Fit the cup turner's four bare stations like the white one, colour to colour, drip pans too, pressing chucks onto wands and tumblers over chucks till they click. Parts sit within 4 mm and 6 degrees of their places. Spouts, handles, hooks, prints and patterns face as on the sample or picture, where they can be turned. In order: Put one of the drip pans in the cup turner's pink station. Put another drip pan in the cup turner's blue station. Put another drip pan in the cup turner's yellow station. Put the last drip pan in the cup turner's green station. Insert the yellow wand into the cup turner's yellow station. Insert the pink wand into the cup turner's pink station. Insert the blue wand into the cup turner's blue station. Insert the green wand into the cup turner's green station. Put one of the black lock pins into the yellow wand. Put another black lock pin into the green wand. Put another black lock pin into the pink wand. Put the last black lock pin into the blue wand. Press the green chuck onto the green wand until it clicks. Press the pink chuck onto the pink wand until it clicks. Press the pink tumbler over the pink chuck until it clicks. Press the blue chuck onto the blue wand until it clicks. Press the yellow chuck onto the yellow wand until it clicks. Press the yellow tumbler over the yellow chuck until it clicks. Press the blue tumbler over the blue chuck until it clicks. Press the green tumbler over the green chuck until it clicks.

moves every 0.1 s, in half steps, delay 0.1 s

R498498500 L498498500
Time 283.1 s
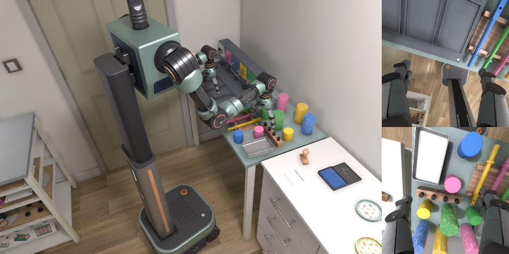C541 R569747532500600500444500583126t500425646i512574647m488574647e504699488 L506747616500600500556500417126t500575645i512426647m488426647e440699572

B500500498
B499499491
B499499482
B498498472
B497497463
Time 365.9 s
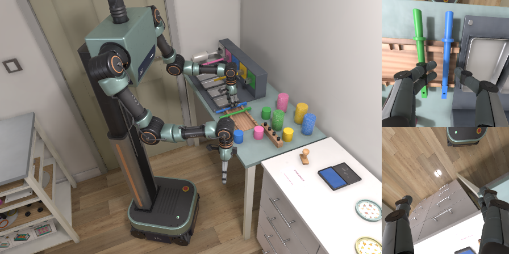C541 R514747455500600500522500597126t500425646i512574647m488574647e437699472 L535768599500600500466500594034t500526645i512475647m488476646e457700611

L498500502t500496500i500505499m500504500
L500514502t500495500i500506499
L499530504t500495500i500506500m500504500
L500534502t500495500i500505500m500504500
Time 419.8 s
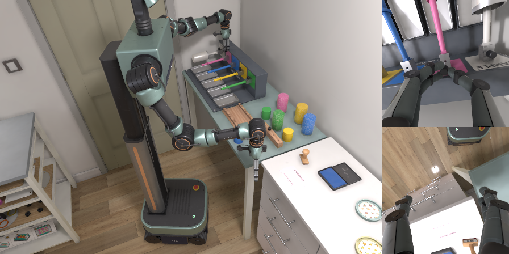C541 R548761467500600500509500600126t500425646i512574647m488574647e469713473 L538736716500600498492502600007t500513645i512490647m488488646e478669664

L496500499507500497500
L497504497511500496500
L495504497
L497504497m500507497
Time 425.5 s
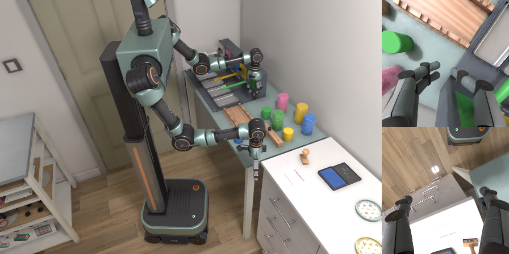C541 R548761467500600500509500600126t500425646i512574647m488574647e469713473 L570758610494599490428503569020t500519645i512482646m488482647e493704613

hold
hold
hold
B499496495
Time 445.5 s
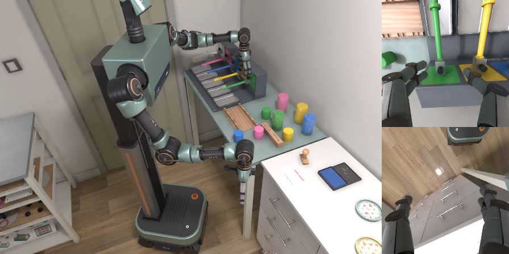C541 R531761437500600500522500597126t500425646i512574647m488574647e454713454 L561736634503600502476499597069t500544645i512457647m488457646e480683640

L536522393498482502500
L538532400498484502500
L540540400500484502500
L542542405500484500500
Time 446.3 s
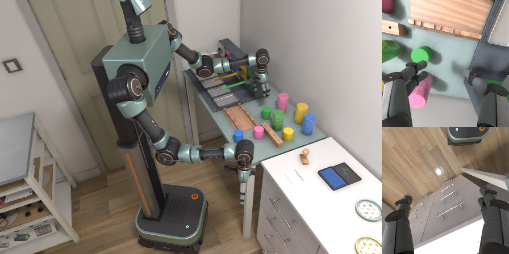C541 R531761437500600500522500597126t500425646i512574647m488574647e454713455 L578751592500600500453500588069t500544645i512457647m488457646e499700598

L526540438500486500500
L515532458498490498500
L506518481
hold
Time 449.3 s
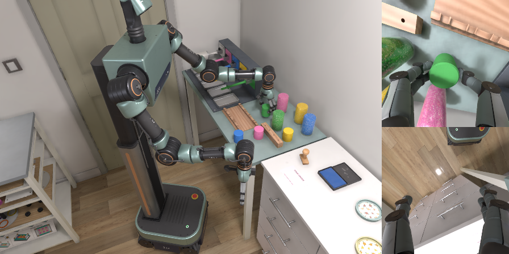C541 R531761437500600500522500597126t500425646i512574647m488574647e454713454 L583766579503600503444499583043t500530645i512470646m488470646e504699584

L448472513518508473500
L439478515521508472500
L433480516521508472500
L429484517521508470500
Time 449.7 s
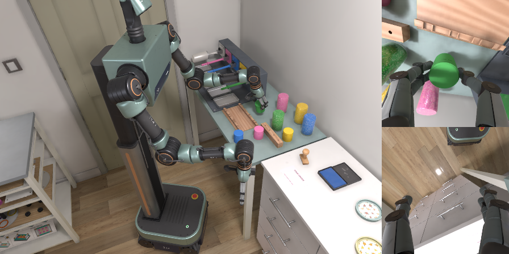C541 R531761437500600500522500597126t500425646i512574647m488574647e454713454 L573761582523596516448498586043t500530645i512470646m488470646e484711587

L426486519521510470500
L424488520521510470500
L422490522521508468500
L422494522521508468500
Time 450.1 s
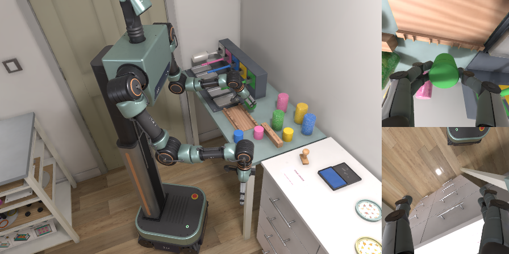C541 R531761437500600500522500597126t500425646i512574647m488574647e454713454 L558758586545585527454496589043t500530645i512470646m488470646e459718590

L425498522521508470500
L425500522519508469500
L425502522519508467500
L419502523521510468500
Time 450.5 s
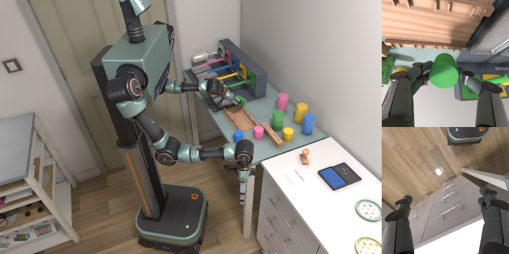C541 R531761437500600500522500597126t500425646i512574647m488574647e454713454 L543757591564569535458493590043t500530645i512470646m488470646e432716590

L415500522523510468500
L417496525523508470500
L421494524521506472500
L427494525520508474500
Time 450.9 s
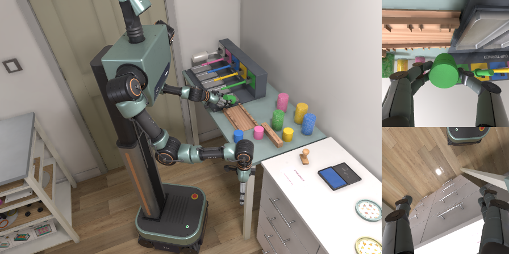C541 R531761437500600500522500597126t500425646i512574647m488574647e454713454 L526756596579547540461488591043t500530645i512470646m488470646e408706590

L431494526520510476500
L431496532522510474500
L440496542521510472500
L450498550521512470500
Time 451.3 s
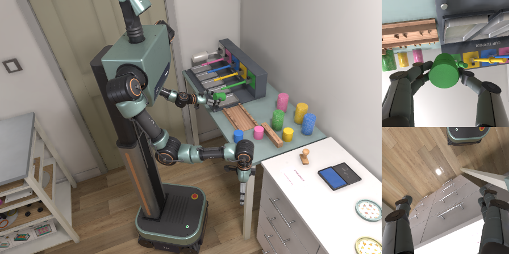C541 R531761437500600500522500597126t500425646i512574647m488574647e454713454 L512756602588527540465481591043t500530645i512470646m488470646e397696593

L469498555521514470500
L487498550518512473500
L500496539513508478500
L505498526507504485500
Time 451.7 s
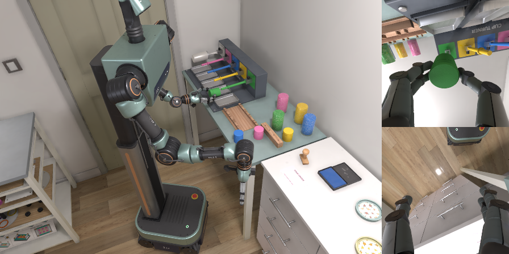C541 R531761437500600500522500597126t500425646i512574647m488574647e454713454 L507755612594504533469475592043t500530645i512470646m488470646e398694605

L503498513504502493500
hold
hold
hold
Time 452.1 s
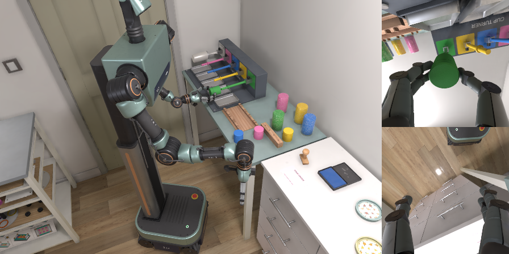C541 R531761437500600500522500597126t500425646i512574647m488574647e454713454 L507755615595498532469474591043t500530645i512470646m488470646e401695608

L505500503500498500500
L515502505
L521500509500498500500
L525500510
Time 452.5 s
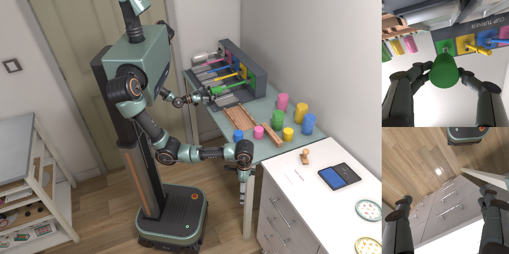C541 R531761437500600500522500597126t500425646i512574647m488574647e454713454 L510755616595498532468474591043t500530645i512470646m488470646e403696608

L538500514
L551502519
L551500519
L542500515
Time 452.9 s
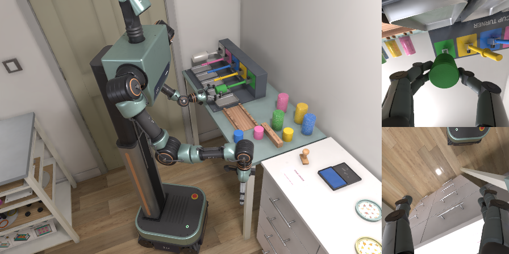C541 R531761437500600500522500597126t500425646i512574647m488574647e454713454 L518755619594498533468474591043t500530645i512470646m488470646e408699611

L538498514
L544500516
R503500503 L546500516
L540500513
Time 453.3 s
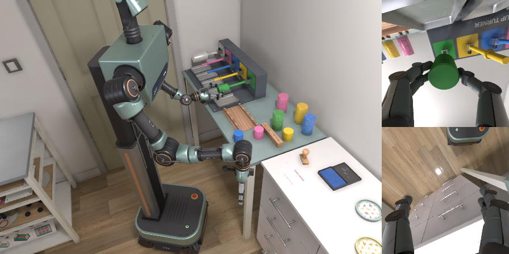C541 R529761436500600500522499597126t500425646i512574647m488574647e454713454 L521755621594498533468474591043t500529644i512469645m488469645e412700613

L521500505
L503498497
L495498495
L491498494
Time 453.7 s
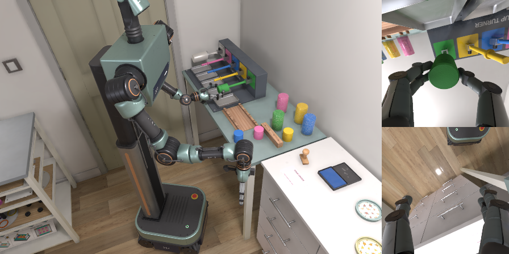C541 R531761437500600500522500597126t500425646i512574647m488574647e454713454 L521755620594499533468474591043t500529644i512469646m488469646e411700612

L491498496
hold
L492498498
hold
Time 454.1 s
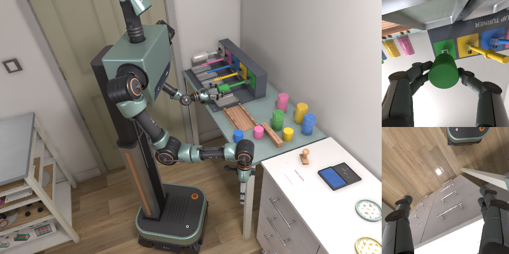C541 R531761437500600500522500597126t500425646i512574647m488574647e454713454 L520755620594498533468474591043t500529644i512469646m488469646e410700612

hold
L496498499t500478493i500518496m500518496
L498498500t500495499i500504499m500504499
Lt500501500i500499500m500499500
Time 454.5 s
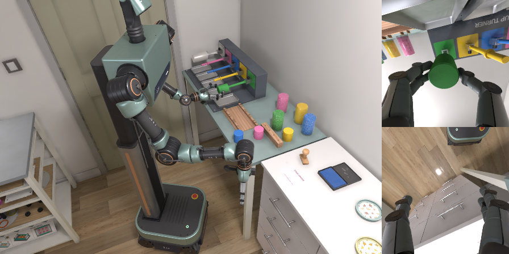C541 R531761437500600500522500597126t500425646i512574647m488574647e454713454 L520755620594499533468474591044t500529644i512469646m488469646e410700612

Lt500502500i500498500m500498500
Lt500503500i500497500m500497500
L496498499t500505500i500495500m500495500
L481498494t500512500i500490500m500490500
L466498488t500510501i500492501m500492501
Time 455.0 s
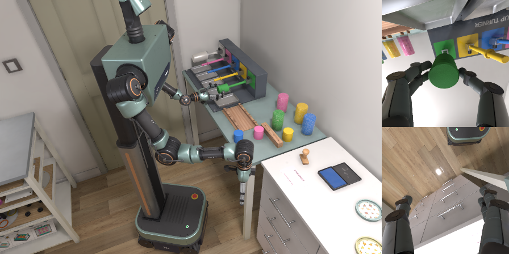C541 R531761437500600500522500597126t500425646i512574647m488574647e454713454 L520755620594499533468474591051t500534644i512465646m488465646e410700612

L452496483498498502500
L453492479495494503500i500498500
L469482475490486508500
L493470476485480511500
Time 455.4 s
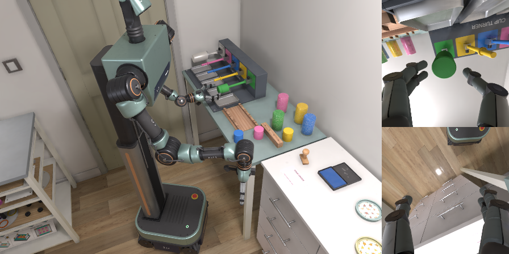C541 R531761437500600500522500597126t500425646i512574647m488574647e454713454 L512755617594501535466475591069t500543645i512458647m488457647e404697608

L510464482480476514500
L519460490478474516500
L526462495478472516500
L533464501478472516500
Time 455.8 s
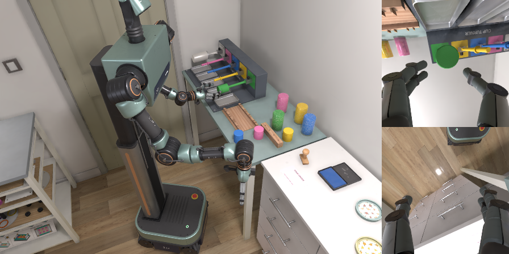C541 R531761437500600500522500597126t500425646i512574647m488574647e454713454 L512749613587512547455482588069t500544645i512457646m488457647e399695602

L536468502478474516500
L538470502480474516500
L538472502480476516500
L533474499480478514500
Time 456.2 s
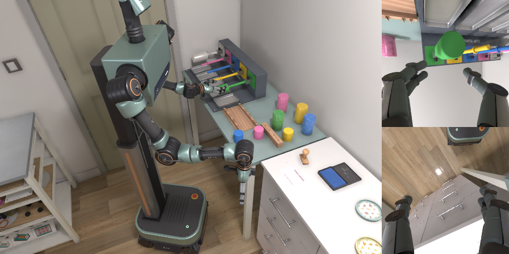C541 R531761437500600500522500597126t500425646i512574647m488574647e454713454 L520742614572532561439489578069t500544645i512457646m488457647e404701599

L525480499485482511500
L516486500490488508500
L508492502495494505500
L500496500498498502500
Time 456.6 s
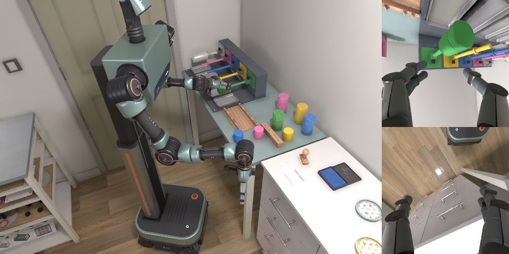C541 R531761437500600500522500597126t500425646i512574647m488574647e454713454 L526738614561545565430492571069t500544645i512457646m488457647e414708599

hold
hold
B500500499
B499503491
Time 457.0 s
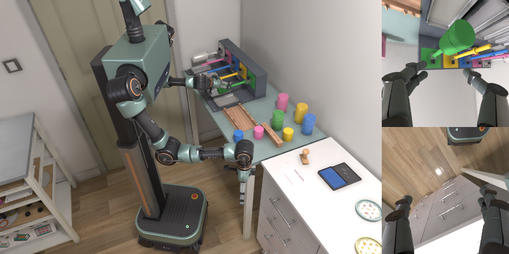C541 R531761437500600500522500597126t500425646i512574647m488574647e454713454 L526738614560546565429492570069t500544645i512457646m488457647e415708599

B497509477
B495515461
B494521448
B493525436
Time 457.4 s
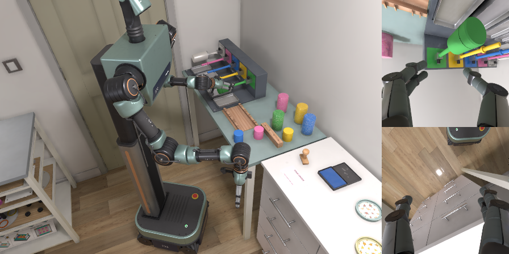C541 R525762433500600500528500596126t500425646i512574647m488574647e450713456 L531738610564546562434492574069t500544645i512457646m488457647e419708602

B492528430
B492528428
L500498500 B493528430
B494525437
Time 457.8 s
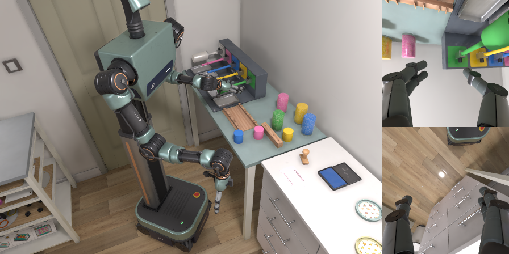C541 R505761427500600500546500589126t500425646i512574647m488574647e435713463 L545738599574546548449492586069t500544645i512457646m488457647e434708613

B495520447
B496514462
B497508478
hold
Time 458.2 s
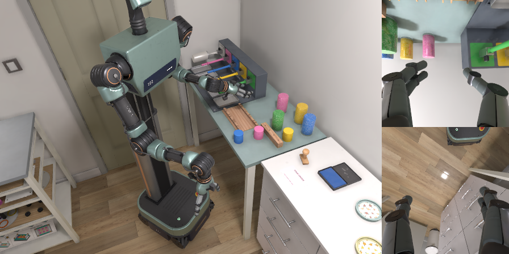C541 R489761424500600500560500580126t500425646i512574647m488574647e425713470 L556738588581546536463492593069t500544645i512457646m488457647e448708618

hold
hold
hold
hold
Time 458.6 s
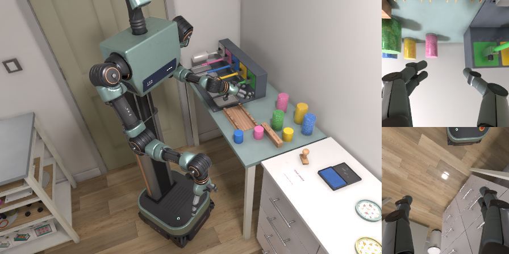C541 R487761423500600500561500579126t500425646i512574647m488574647e425713471 L556738586582546535465492593069t500544645i512457646m488457647e449708619

hold
L502502492497498505500
L505508479493496513500
L509514461487494520500
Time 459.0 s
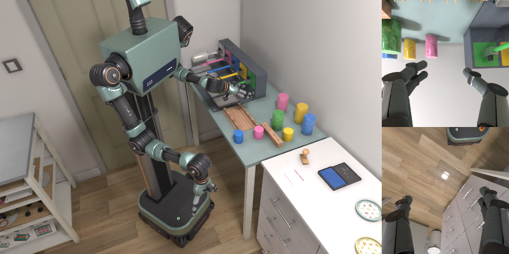C541 R487761423500600500561500579126t500425646i512574647m488574647e425713471 L556738586581547535465492593069t500544645i512457646m488457647e450708618

L511520449482492527500
L513522443481492533500
L513524441481492533500
L513524441479492532500
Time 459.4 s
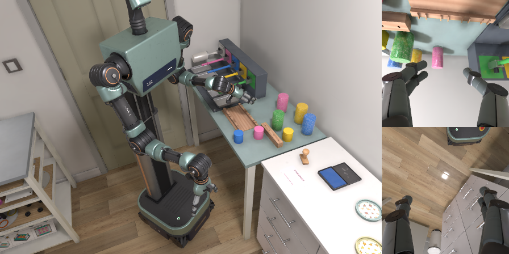C541 R487761423500600500561500579126t500425646i512574647m488574647e425713471 L559743576569565532460496592069t500544645i512457646m488457647e458714608

L513524439478492534500
L513522439480492535500
L513522439480490535500
L513524439478490534500
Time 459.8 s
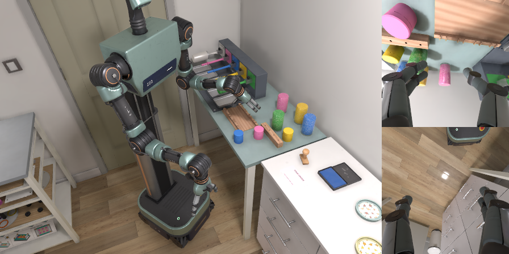C541 R487761423500600500561500579126t500425646i512574647m488574647e424713471 L561748563549583525456499590069t500544645i512457646m488457647e473718598

L513524439478492534500
L513522441478492534500
L513522441478490534500
L512526445481490533500
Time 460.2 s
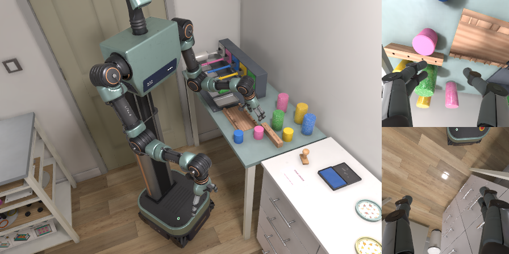C541 R487761423500600500561500579126t500425646i512574647m488574647e424713471 L564754550526596514450501586069t500544645i512457646m488457647e489717590

L511528451481492531500
L508524465485494523500
L505520479488496516500
L500510492494498509500
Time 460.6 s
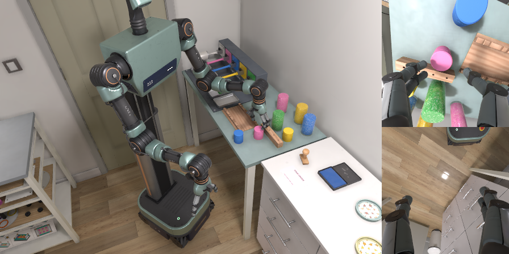C541 R487761423500600500561500579126t500425646i512574647m488574647e424713471 L566760539504600503444500583070t500544645i512457646m488457647e501714585

L498502500
hold
hold
L498520500t500496500i500504500m500504500
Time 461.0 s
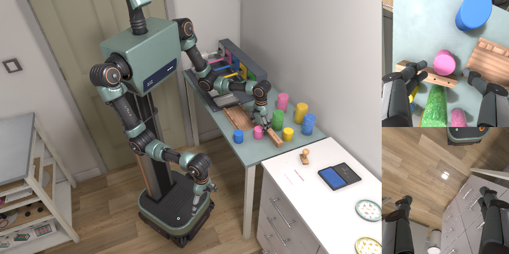C541 R487761423500600500561500579126t500425646i512574647m488574647e424713471 L566762538499600500443500582070t500544645i512457646m488457647e503713584

L498544500500500498500t500495500i500505500m500505500
L496548501t500495500i500505500
L498536502t500495500i500505500m500505500
L498520500t500495500i500505500m500505500
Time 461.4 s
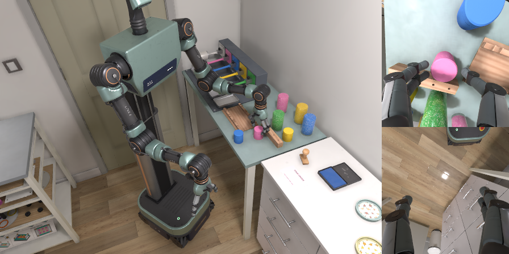C541 R487761423500600500561500579126t500425646i512574647m488574647e424713471 L566769538500600500443500582061t500539645i512461646m488461647e501714584

Lt500495500i500505500m500505500
Lt500495500i500505500m500505500
Lt500495500i500505500m500505500
L498498502t500495500i500505500m500506500
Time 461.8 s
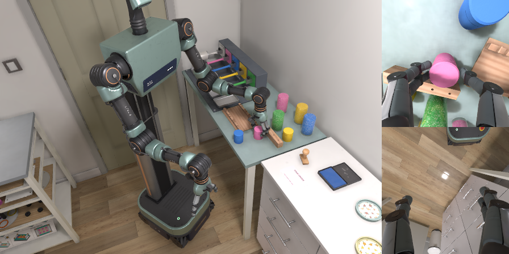C541 R487761423500600500561500579126t500425646i512574647m488574647e424713471 L566772538500600500443500582050t500534645i512467647m488466647e501714583

Lt500499500i500505500m500506500
Lt500493498i500505499m500505498
L498496502t500480494i500514497m500514496
L498482502t500468488i500522493m500523493
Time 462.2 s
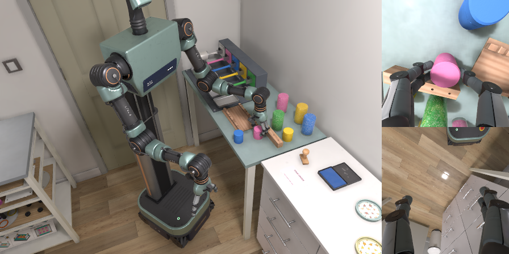C541 R487761423500600500561500579126t500425646i512574647m488574647e424713471 L566772538500600500443500582045t500532645i512470647m488470647e501714583

L497464503500500498500t500467486i500525492m500525492
L486452515508500493500t500467486i500526491m500527491
L473450531515500487500t500468487
L461448549523500480500
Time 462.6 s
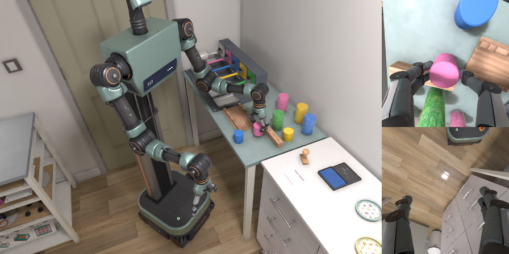C541 R487761423500600500561500579126t500425646i512574647m488574647e424713471 L565764540503600504443499582042t500529645i512470646m488470646e500714585

L457446566528500477500
L452450578530500476500
L450454585532500476500
L451458592532500476500
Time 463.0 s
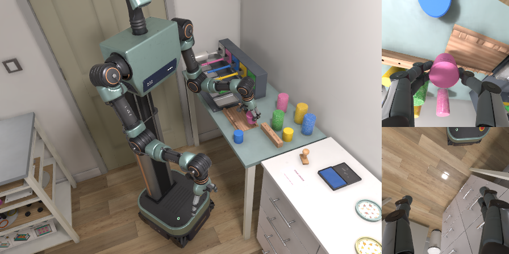C541 R487761423500600500561500579126t500425646i512574647m488574647e424713471 L557755552517596520443494582042t500529645i512470646m488470646e487718589

L453460594532500476500
L455464594530500476500
L454464596530500476500
L454464596530500476500
